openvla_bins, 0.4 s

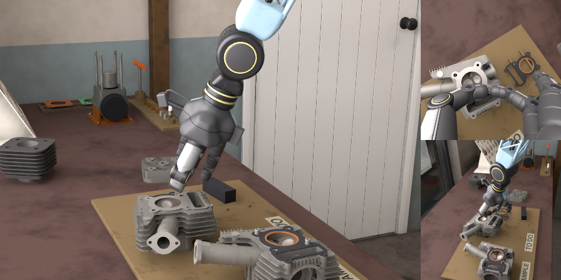R -56 81 1208, -38 84 38, 24 -31 92, 2, tips 0 -17 158, 30 96 176, 0 9 160, -30 94 177. Camera 540, 1 -96 -29

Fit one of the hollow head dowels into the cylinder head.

127 130 128 128 128 128 0 128 128 128 128 128 128 128 128 128 128 128 128
